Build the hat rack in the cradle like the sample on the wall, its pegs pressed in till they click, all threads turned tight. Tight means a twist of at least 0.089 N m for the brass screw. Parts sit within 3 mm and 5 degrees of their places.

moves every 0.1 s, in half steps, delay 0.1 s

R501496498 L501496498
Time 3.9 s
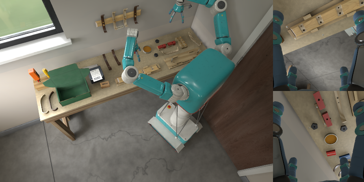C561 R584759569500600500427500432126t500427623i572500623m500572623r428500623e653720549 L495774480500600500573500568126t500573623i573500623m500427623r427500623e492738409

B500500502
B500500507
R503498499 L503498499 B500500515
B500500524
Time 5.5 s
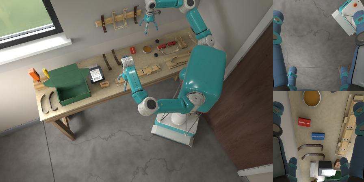C561 R523758537500600500470500405126t500427623i572500623m500572623r428500623e595720555 L489774416500600500530500595126t500573623i573500623m500427623r427500623e519738356

B501526573
B501529572
B501532575
B501535571
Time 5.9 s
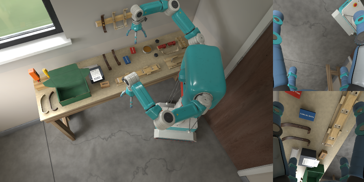C561 R499759512500600499495499400126t500427623i572500623m500572623r428500623e565720547 L497773386500600500505500600126t500573623i573500623m500427623r427500623e540738336

L499500497 B501538563
B500541559
B500544553
B499547551
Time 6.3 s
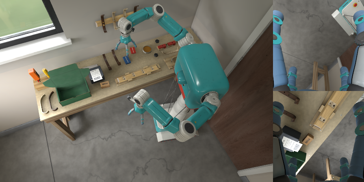C561 R481759482500600500520500402126t500427623i572500623m500572623r428500623e536720532 L511774359500600500481500598126t500573623i573500623m500427623r427500623e566738321

B499550547
B499553541
B498555536
B498558529
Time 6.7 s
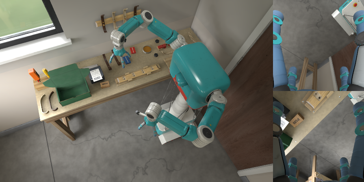C561 R472759452500600500541500409126t500427623i572500623m500572623r428500623e512720510 L527774339500600500460500592126t500573623i573500623m500427623r427500623e593738313

B498560525
B498562519
R502498505 L498498504 B497563518
B497563528
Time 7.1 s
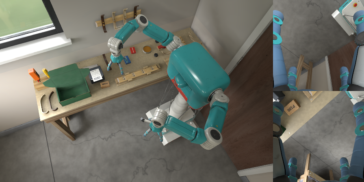C561 R470759444501600500545500411126t500427623i572500623m500572623r428500623e507720504 L531774334500600500455500589126t500573623i573500623m500427623r427500623e599738312

R507494503 B499562539
R503496493 B501563537
L500502491 B506564511
R495500506 B514564493
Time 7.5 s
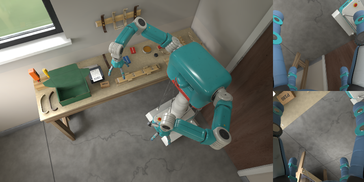C561 R472758432500600500553500415126t500427623i572500623m500572623r428500623e503720497 L542774327500600501447499585126t500573623i573500623m500427623r427500623e610738312

R501496512 L500492509 B528564481
B541564478
R494502493 L493504492 B551563477
B559562477
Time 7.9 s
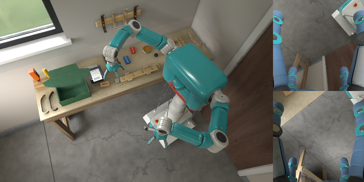C561 R462758424500600500555500416126t500427623i572500623m500572623r428500623e494719489 L534774321500600500446500584126t500573623i573500623m500427623r427500623e605738307

B564561477
B566560477
R502496501 L502496501 B564559477
B558558477
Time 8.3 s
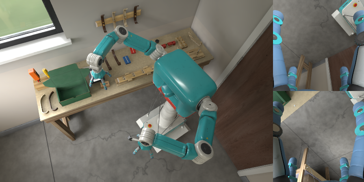C561 R440759410500600500555500416126t500427623i572500623m500572623r428500623e473720476 L512774307500600500446500584126t500573623i573500623m500427623r427500623e584738294

B549558477
B538557476
B524557476
B513557475
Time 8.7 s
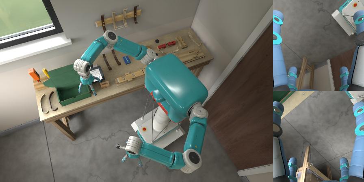C561 R426759401500600500555500416126t500427623i572500623m500572623r428500623e458719466 L498774298500600500445500584126t500573623i573500623m500427623r427500623e569738284

B507557471
B505556475
B503553497
B504552499
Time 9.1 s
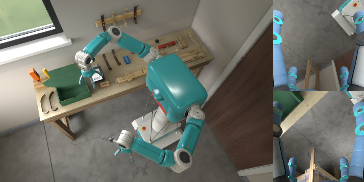C561 R426759414500600499547499412126t500427623i572500623m500572623r428500623e463719474 L489773305500600500453500588126t500573623i573500623m500427623r427500623e556738283

B505553486
B505553471
B504552459
R500498504 L500498504 B503550463
